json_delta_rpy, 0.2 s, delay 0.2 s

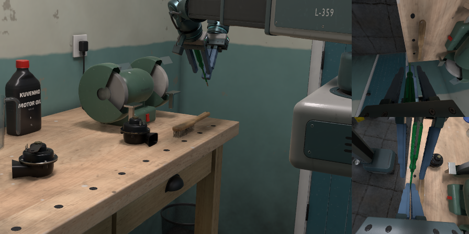R 605 -524 1078, -1 50 -87, 100 0 -1, 2. L 607 -489 1100, 0 -63 -78, 100 0 0, 34. Camera 13 922 1289, 42 -88 -22, -90 -44 4

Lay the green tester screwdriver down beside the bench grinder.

{"right": {"grip": 0.01}, "left": {"position": {"x": 0.3, "y": 34.8, "z": 0.8}}}
